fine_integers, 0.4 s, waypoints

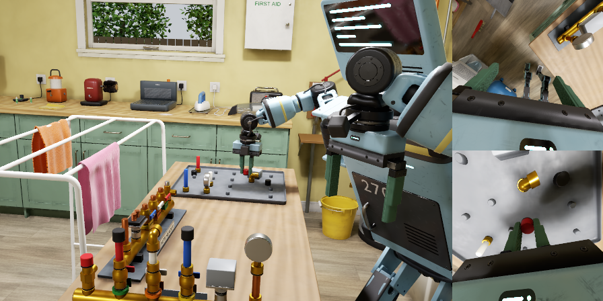R 120 -683 72, 1 1 -100, -66 75 0, 24. L 487 209 323, 0 0 -100, 0 -100 0, 110. Base. Camera 984 629 556, -49 -84 -25, -87 50 4
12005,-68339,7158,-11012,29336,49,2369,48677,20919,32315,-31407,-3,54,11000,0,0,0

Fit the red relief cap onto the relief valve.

24464,-64090,12975,-11014,29347,58,1210,48690,20952,32313,-31410,-5,52,11000,-12,-8,0
